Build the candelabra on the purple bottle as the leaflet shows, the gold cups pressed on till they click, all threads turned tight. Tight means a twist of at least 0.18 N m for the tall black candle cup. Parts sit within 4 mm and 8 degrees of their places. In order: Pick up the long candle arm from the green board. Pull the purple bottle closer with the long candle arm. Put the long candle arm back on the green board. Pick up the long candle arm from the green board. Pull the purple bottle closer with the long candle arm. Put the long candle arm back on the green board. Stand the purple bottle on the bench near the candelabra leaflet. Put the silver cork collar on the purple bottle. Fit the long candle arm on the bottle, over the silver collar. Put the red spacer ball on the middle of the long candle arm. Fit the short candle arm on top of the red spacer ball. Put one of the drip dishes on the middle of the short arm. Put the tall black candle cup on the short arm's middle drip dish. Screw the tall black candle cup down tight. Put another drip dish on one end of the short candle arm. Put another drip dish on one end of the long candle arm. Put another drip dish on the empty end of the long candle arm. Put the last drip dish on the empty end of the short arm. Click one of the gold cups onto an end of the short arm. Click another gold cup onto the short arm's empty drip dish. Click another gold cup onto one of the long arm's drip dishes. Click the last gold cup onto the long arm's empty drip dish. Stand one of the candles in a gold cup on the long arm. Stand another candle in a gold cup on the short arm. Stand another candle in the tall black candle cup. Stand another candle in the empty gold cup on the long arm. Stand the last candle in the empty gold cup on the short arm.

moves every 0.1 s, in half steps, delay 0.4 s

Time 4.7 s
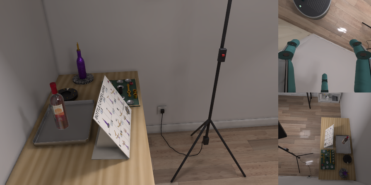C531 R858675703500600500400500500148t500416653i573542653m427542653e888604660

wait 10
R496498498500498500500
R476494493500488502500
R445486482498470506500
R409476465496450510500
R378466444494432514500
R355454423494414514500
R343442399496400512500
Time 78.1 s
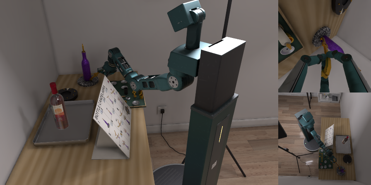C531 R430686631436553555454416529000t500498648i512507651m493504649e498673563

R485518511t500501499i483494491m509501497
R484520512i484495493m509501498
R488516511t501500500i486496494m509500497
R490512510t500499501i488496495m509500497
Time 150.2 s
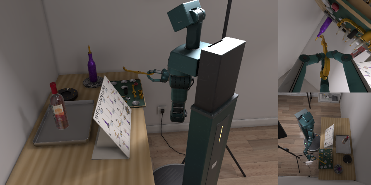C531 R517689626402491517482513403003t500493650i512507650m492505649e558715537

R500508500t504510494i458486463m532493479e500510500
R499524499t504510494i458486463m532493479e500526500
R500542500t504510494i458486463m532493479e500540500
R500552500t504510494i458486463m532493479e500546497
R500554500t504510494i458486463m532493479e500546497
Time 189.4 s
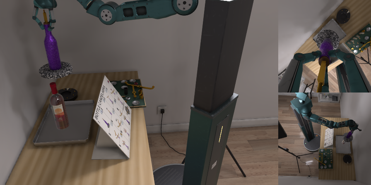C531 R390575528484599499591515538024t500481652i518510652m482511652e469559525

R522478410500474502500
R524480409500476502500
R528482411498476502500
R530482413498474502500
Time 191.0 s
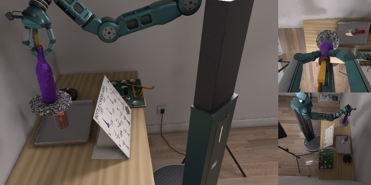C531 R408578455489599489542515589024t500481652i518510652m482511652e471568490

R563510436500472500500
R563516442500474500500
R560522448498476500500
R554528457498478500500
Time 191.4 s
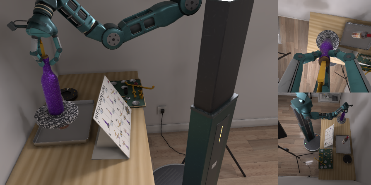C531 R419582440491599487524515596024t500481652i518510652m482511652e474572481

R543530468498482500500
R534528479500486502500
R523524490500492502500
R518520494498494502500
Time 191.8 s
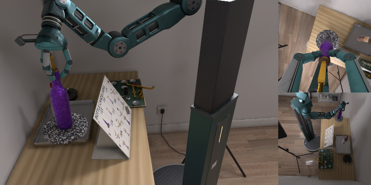C531 R430590427494599486506514599024t500481652i518510652m482511652e479578474

R510512501
R508504503
R506492503500500500500
hold
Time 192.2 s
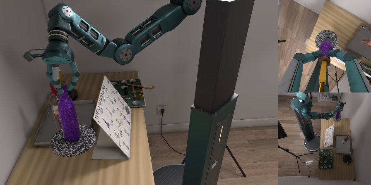C531 R435599422495599486497514599024t500481652i518510652m482511652e484585472

hold
R507480505
hold
hold
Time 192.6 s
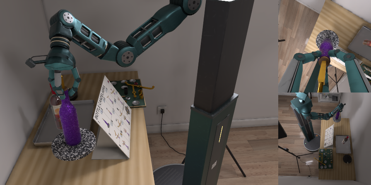C531 R436603422496599486496514599024t500481652i518510652m482511652e486588472

R507480505
R511478507
R511476507
R511478507
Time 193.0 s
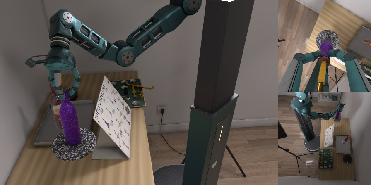C531 R436603422496599486496514599024t500481652i518510652m482511652e486587472

hold
hold
hold
R504482504
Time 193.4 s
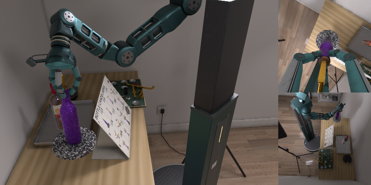C531 R436602422495599486496514599024t500481652i518510652m482511652e486588473

R504488504
R506498503e496508498
R506510503e496522498
R506520503e496534498
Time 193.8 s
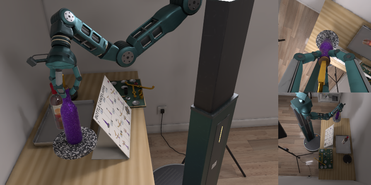C531 R437602423496599486496514599024t500481652i518510652m482511652e486588473

R504528504e496538500
R507538505e500544500
R507532505e498540500
R506526503e496536500
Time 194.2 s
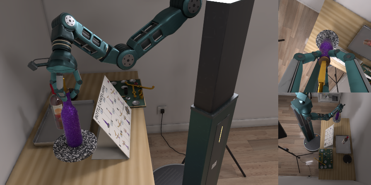C531 R437607422495599486496514599024t500481652i518510652m482511652e486591473

R504522504e496534498
R506524503e496536498
R506526503e496538498
R506524503e496536498
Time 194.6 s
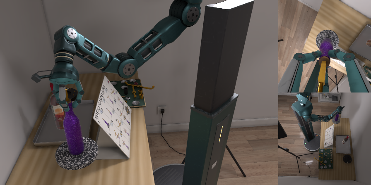C531 R437617423496599486496514599024t500481652i518510652m482511652e486601473

R504522504e496534498
R505522506e496534498
R507522505e496534498
R506522503e496536498
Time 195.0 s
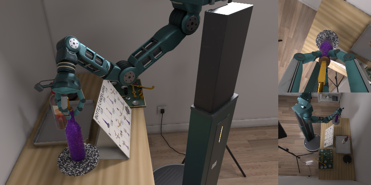C531 R437626422496599486496514599024t500481652i518510652m482511652e486610473

R506524503e496536498
R504524504e496536498
R504526504e496536498
R504526504e496536498
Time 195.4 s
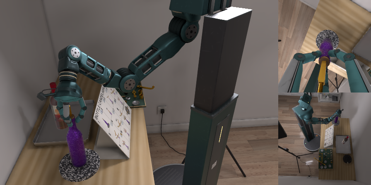C531 R437635423495599486496514599024t500481652i518510652m482511652e486618473

R506524503e496536498
R506522503e496536498
R506522503e496536498
R504518504e494532499
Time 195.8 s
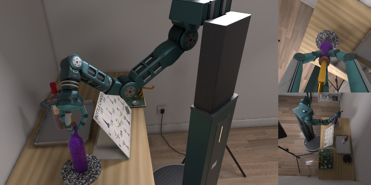C531 R437644423496599486496514599024t500481652i518510652m482511652e486627473

R504508504e492524497
R504494504e498516498
R504484504
hold
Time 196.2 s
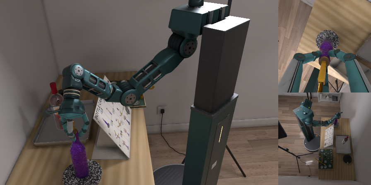C531 R437653423495599486496514599024t500481652i518510652m482511652e486636473

hold
hold
R504496504
R504510504
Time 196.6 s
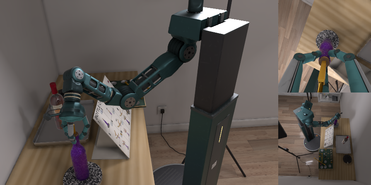C531 R437655423496599486496514599024t500481652i518510652m482511652e486641473

R504518504
R504516504
R504508504
R506498503
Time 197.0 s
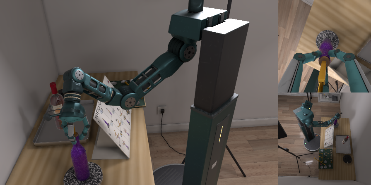C531 R437657423496599486496514599024t500481652i518510652m482511652e486641473

R506492503
R506492503
R504496504
R504498504
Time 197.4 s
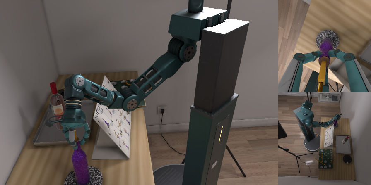C531 R436663423496599486496514599024t500481652i518510652m482511652e488644474

R505498506
hold
hold
R505500506
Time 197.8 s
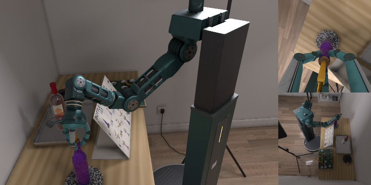C531 R437664422495599485496515599024t500481652i518510652m482511652e488645474

R504502504
R506504503
R507504505
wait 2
R507516505t500520489i475485484m530482479
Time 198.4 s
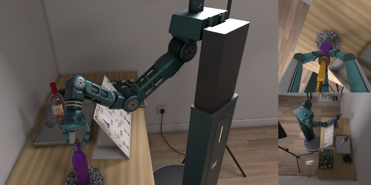C531 R436664422494599485496515599024t500481652i518510652m482510651e488645474

Rt500506498i487492494m513493495
Rt500473507i516509505m482510506
Rt500449504i544525504m452528504
Rt500442499i550529501m449529501
Rt500465495i533519497m468518496
Rt500483496i519511495m483510495
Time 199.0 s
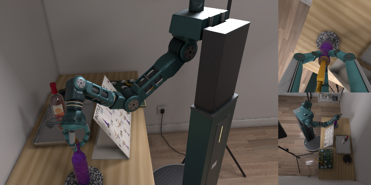C531 R436664422494599484496515599025t500480652i518511652m482510651e489645474

Rt500495498
Rt500497499i506503498m495503498
Rt500498499
hold
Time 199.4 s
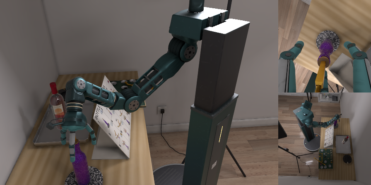C531 R437666422495599485496515599134t500422655i564537656m435537655e489646474

R500490500t500510500i495497500m504497500
R500470500t500513500i490494500m509495500
R500444500t500511500m510494500
R500420500t500507499i491495499m509495499
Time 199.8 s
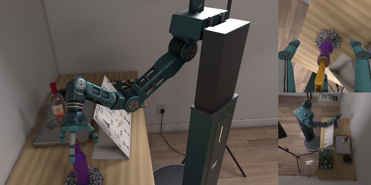C531 R437666422495599485496515599148t500416653i573542653m427542653e489646474

R500416502t500505500i491495500m509495500
R500426502502502500500t500504500i491495500m510494500
R498448518504508498500t500505500i490494500m511494500
R492470545506516497500t500507500i491495500m510494500
